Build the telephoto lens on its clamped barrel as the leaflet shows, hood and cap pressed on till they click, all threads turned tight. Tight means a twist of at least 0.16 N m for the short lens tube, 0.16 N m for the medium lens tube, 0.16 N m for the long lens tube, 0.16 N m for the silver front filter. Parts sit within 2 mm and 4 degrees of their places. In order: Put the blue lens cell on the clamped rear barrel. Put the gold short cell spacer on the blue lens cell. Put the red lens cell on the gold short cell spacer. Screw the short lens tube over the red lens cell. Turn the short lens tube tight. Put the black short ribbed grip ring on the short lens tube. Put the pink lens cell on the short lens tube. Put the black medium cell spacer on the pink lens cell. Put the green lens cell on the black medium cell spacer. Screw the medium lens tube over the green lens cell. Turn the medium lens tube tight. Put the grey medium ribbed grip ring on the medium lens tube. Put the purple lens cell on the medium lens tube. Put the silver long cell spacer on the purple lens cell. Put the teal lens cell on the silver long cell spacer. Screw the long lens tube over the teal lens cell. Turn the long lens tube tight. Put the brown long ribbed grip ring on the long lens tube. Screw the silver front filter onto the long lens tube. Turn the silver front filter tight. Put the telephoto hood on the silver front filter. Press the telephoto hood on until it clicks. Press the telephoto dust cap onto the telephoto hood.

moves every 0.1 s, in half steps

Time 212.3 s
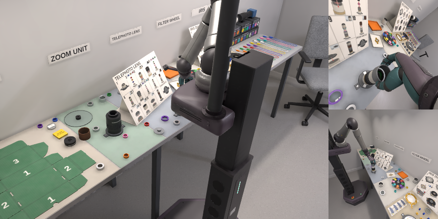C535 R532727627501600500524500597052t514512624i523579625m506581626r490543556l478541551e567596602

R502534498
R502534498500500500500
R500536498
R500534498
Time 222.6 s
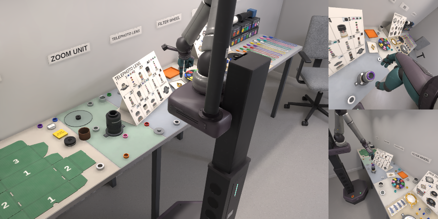C535 R527696620500600500524500597055t514511624i524582625m506582625r490540566l478539560e561567574

B500551501
B500548501
B500536501
B500519501
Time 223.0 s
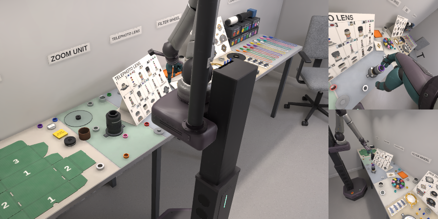C535 R513696605500600500524499597055t515511624i524582625m506582625r490540566l478539560e547567560

B502506500
B507507500
B515517500
B523529500
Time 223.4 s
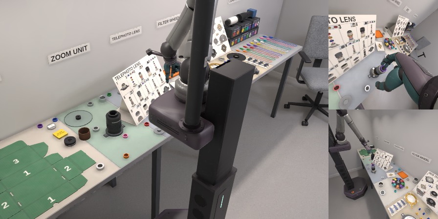C535 R509696606499600500524500597055t514511624i524582625m506582625r490540566l478539560e542567558

B530538500
B535544500
B539548501
B541550501
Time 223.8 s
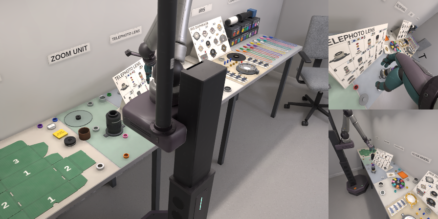C535 R483696602500600500524500597055t515511624i524582625m506582625r490540566l478539560e519567555

B541551500
B540550500
B538547500
B534542500
